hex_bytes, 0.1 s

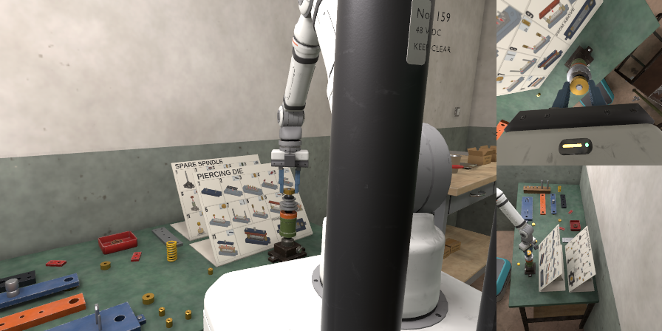R 128 238 911, 0 100 0, 99 0 -14, 35. Base. Camera 462, 0 18 98, 100 0 0

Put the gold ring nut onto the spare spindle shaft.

7FE8038058027FF964FEF800800800
